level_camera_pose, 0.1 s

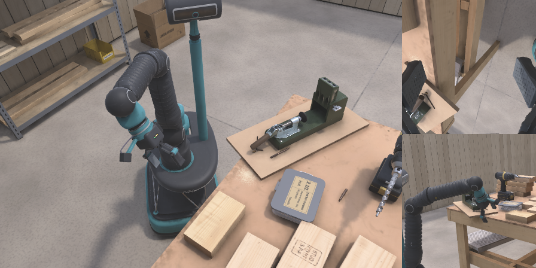R -142 733 611, 45 86 -23, -77 50 40, 96. Camera 805, -5 71 71, 100 7 0
R465683403545586477423550540096

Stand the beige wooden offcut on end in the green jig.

R468682399537590477410541513096
